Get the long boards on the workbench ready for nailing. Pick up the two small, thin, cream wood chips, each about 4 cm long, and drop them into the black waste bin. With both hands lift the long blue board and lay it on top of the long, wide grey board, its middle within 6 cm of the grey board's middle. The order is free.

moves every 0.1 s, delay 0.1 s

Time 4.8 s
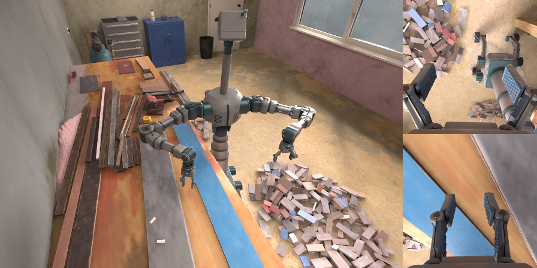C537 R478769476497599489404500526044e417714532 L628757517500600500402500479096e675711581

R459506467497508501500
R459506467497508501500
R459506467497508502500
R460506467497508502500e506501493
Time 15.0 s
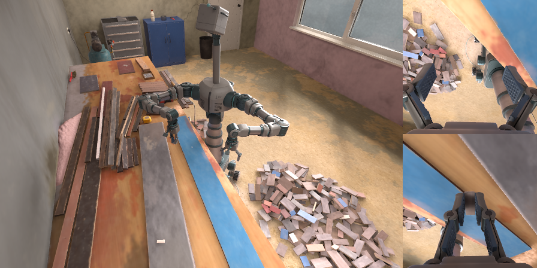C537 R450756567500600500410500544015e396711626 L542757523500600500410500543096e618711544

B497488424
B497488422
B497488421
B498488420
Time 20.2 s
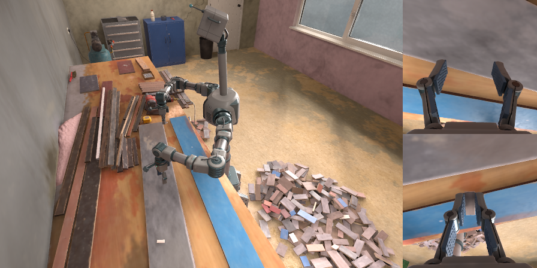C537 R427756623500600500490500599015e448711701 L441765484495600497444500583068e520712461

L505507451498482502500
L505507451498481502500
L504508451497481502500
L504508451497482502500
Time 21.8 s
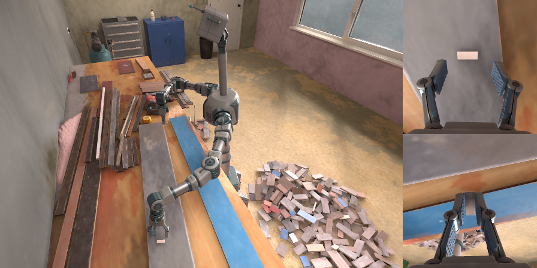C537 R427756623500600500490500599015e448711701 L447781406500598480400500501068e512716463

hold
hold
hold
L501497502
L502496502
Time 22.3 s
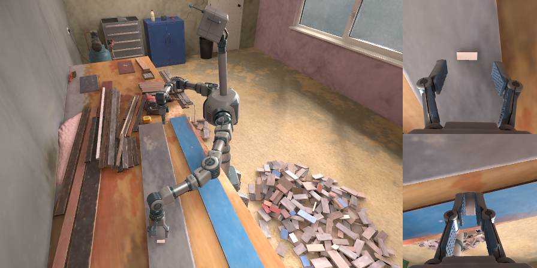C537 R427756623500600500490500599015e448711701 L447780406500598479400500500068e512716463

hold
hold
L502501501
L502506501500499500500
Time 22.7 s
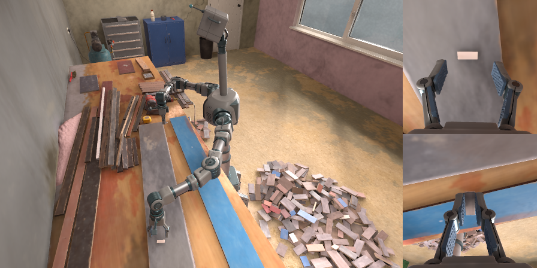C537 R427756624500600500490500599015e448711701 L447780406500598479400500500068e513716463

L503512501
L503515501500498501500
L503515501
L503514501499499500500
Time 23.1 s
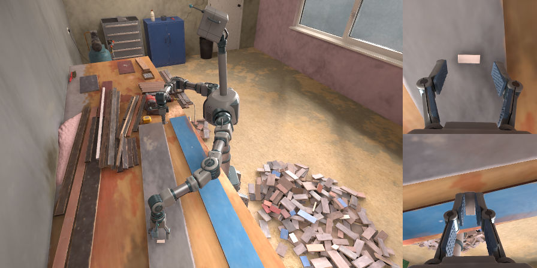C537 R427756623500600500490500599015e448711701 L448786406501598480400500498068e512718463

L502509501
L501504502500500500500
L501501502
hold
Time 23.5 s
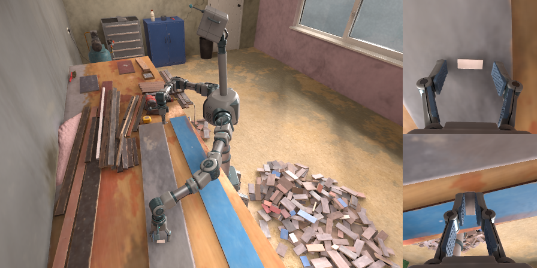C537 R427756623500600500490500599015e448711701 L448791406501598479400500497068e512720463

hold
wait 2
L501498500
L501500499
L501501499
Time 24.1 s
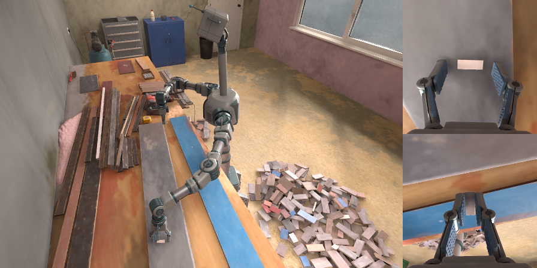C537 R427756623500600500490500599015e448711701 L448791406501598479400500497068e511720463

L501501500500500500460
L501500500500500500460
L501499500500500500460
L500501501500500501460
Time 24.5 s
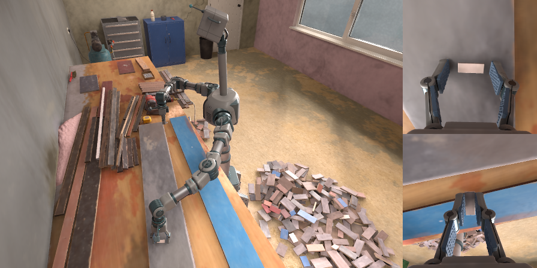C537 R427756624500600500490500599015e448711701 L449792405501598479400501497055e510721464

L500503501500500501460
hold
hold
L499498501
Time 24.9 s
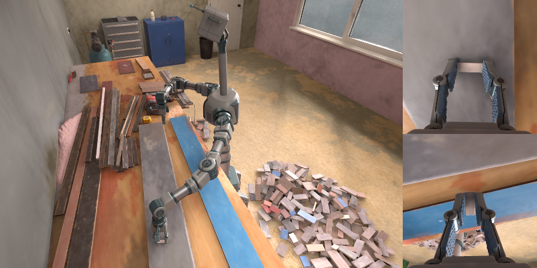C537 R427756624500600500490500599015e448711701 L449791405501598480400501497039e510721464

L499493502
L501483504499501500500
L502475509500502500500
L500475519501505500500
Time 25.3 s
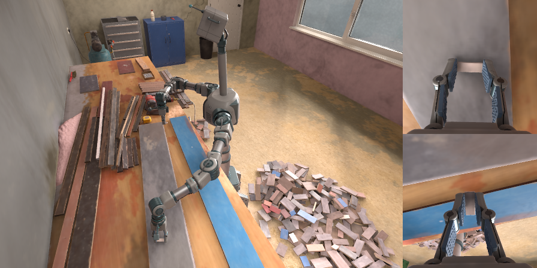C537 R427756623500600500490500599015e448711701 L448787405501598479400500498039e512719463

L498478530501508500500
L497483542501511500500
L497487550502513500500
L497489554503514499500
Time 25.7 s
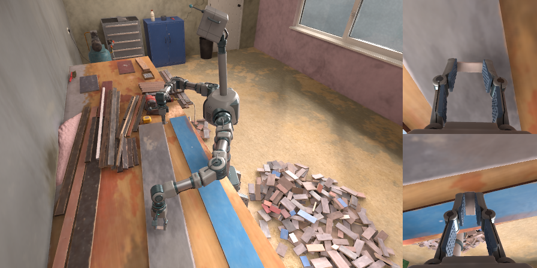C537 R427756623500600500490500599015e448711701 L447780420498598480401500512039e521715461

L497489555503515499500
L497490555503515499500
L496490554503514499500
L496490555503514499500
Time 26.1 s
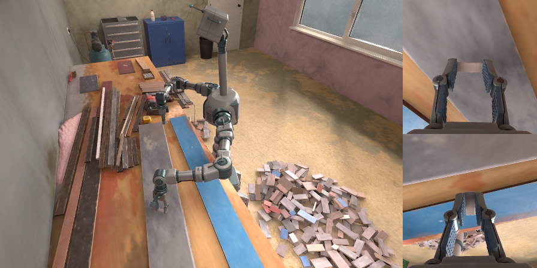C537 R427756624500600500490500599015e448711701 L445775444494599484406500534039e527713460

L496490555503515499500
L496490555503515498500e488499501
L495491555503515498500e484500502
L495490555502515499500e484500502
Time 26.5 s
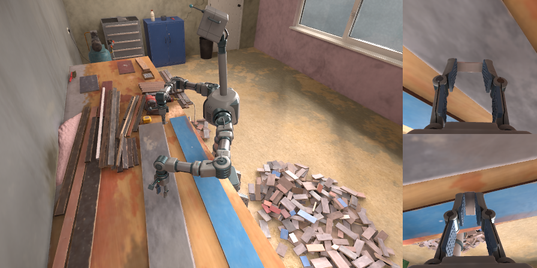C537 R427756624500600500490500599015e448711701 L443772467493599489416500553039e526712460

L496490555502515499500
L496490555502515498500
L496490555502515498500
L496490555502514498500
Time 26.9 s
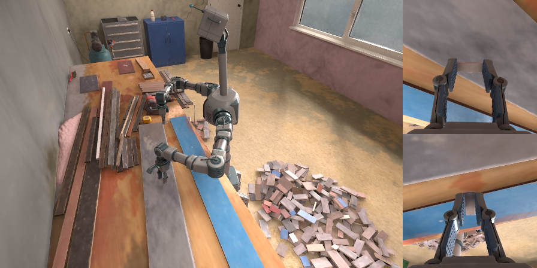C537 R427756624500600500490500599015e448711701 L441768494493600493432501573039e516713462

L496490554502514498500
L496490554502515498500
L496490554501515498500e462498515
L496489554501514499500e461498518
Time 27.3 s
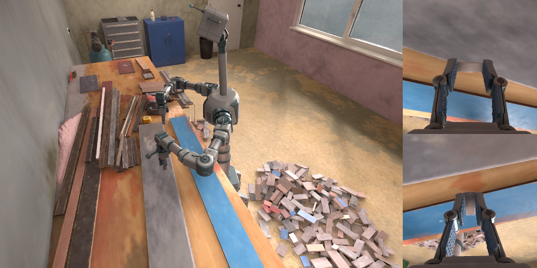C537 R427756623500600500490500599015e448711701 L439764515495600496448501585039e505714465

L496489554501514498500e461500520
R501498501 L496490554502514498500
L496490553501514498500
L496490553501514498500
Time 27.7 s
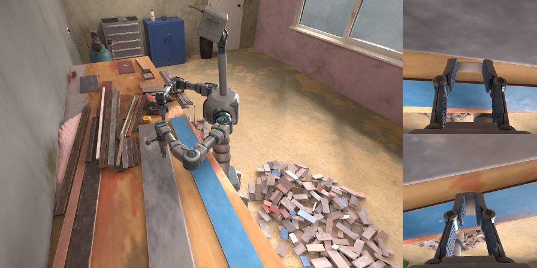C537 R427756624500600500490500599015e448711701 L436760538497600498467501594039e487713474

L497491551501514499500
L497492543501512499500
L498493533501509499500
L500495520501505500500
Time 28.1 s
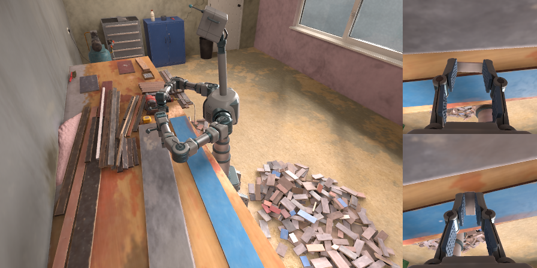C537 R427756624500600500490500599015e448711701 L434757559500600499486501599039e472713488

L500497509501502500500
L501498503
L501499501500501500500
L501499500
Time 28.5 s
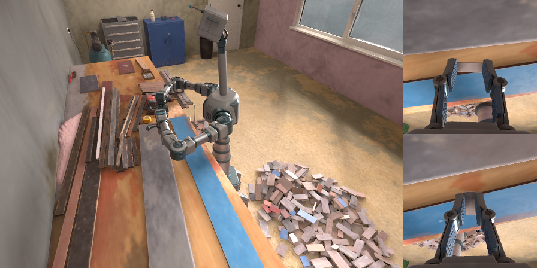C537 R427756624500600500490500599015e448711701 L434756563500600500490500599039e469713492

hold
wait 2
L501499499
L502499498
L502499498
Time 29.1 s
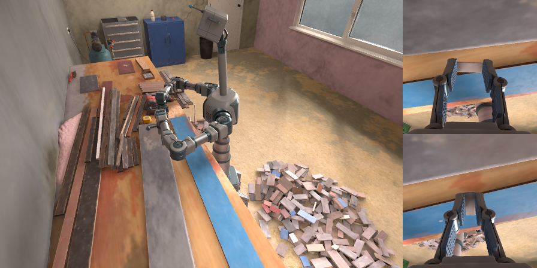C537 R427756624500600500490500599015e448711701 L434756563500600500490500600039e468713492

hold
hold
hold
B501497497
B502490492
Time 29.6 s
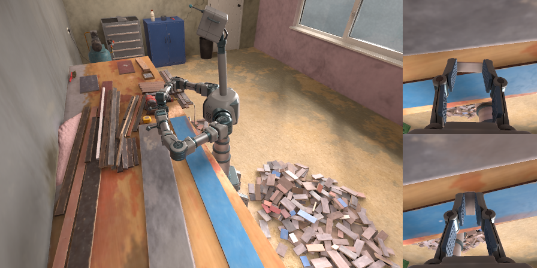C537 R427756624500600500490500599015e448711701 L434757562500600500490500600039e469713492

B502480485
B503471479
B505463473
B506456467
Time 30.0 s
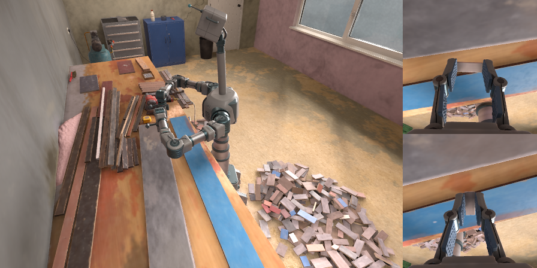C537 R426756634500600501494499600015e451711713 L431757573500600501494499600039e462713503

B506450463
B506445459
B506441455
B506437451
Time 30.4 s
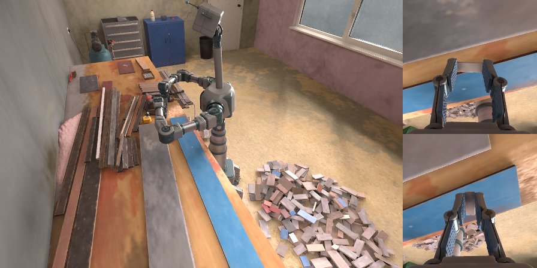C537 R426756671500600500505500600015e460711744 L424757609500600500506500600039e446712535

B506434449
B507433449
B507432449
B507432449
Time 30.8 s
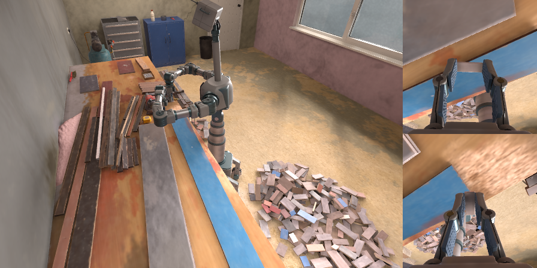C537 R432756716500600500521500598015e477711783 L421757655500600500521500598039e432713578

B506434450
B506437452
B506441455
B506446459
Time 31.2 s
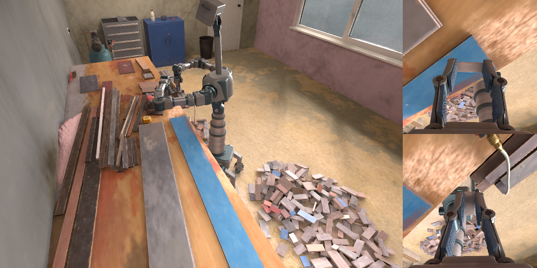C537 R446756761500600500535500594015e500711820 L426757702500600500536500593039e425713623

B505452463
B505458468
B504466473
B503473479
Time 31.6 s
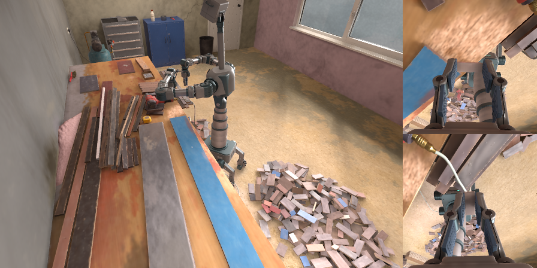C537 R461756793500600499546501589015e520711844 L434756737500600499547501589039e423713658

B503481486
B502490493
B500496497
B500494497
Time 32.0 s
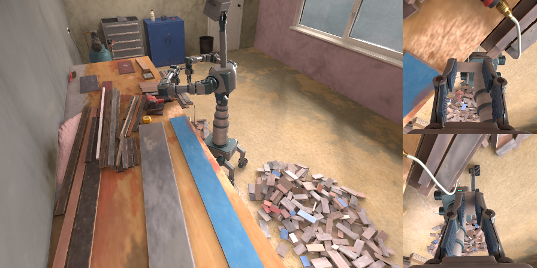C537 R468756805500600499550501587015e529711853 L438756751500600499551501586039e424713671

B500486496
B500477494
B500469491
B499462488
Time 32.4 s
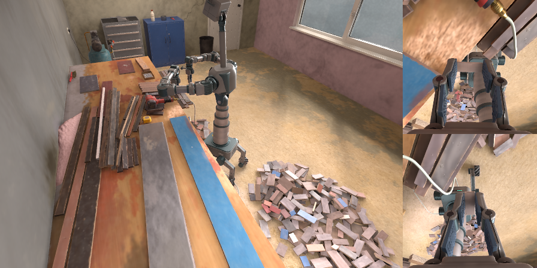C537 R470756808501600501551499586015e534711859 L440757754501600501552499586039e426713679

B499456485
B499450483
B499446482
B499442481
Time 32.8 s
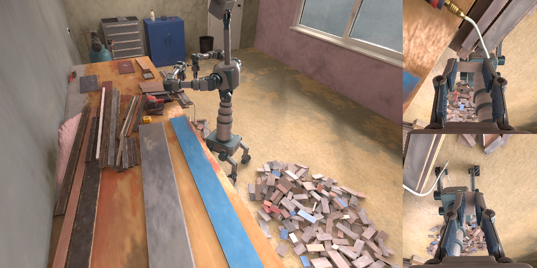C537 R488756833500600500556500583015e557711881 L455757781500600500556500583039e438712709

B499438479
B498435478
B498432477
B498430477
